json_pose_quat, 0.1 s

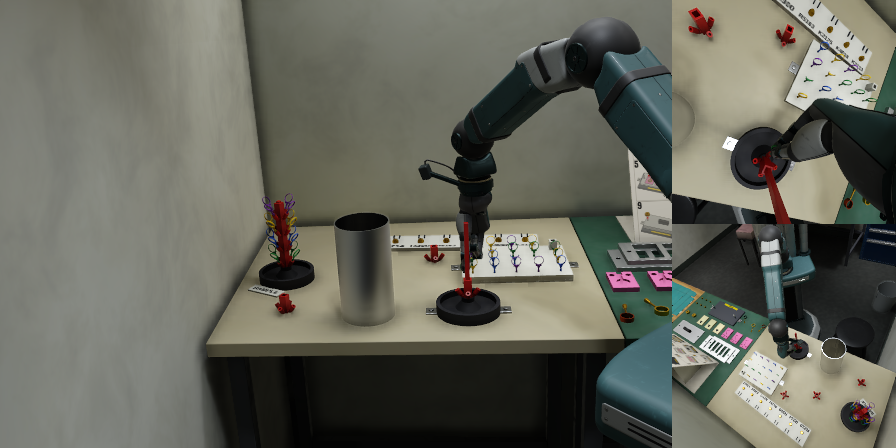R 606 -49 76, -35 52 -78, 39 -68 -62, 0, tips 14 39 126, 17 49 125, 6 44 67. Base. Camera -373 868 653, 79 -51 -34, -57 -82 -8
{"arm": {"position": [0.606, -0.049, 0.076], "rotation": [0.314, -0.909, -0.252, 0.105], "gripper": 0.000, "thumb": [0.014, 0.039, 0.126], "index": [0.017, 0.049, 0.125], "middle": [0.006, 0.044, 0.067]}, "base": [0.000, 0.000, 0.000]}

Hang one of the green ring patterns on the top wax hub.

{"arm": {"position": [0.604, -0.048, 0.072], "thumb": [0.016, 0.049, 0.123], "index": [0.018, 0.046, 0.123]}}
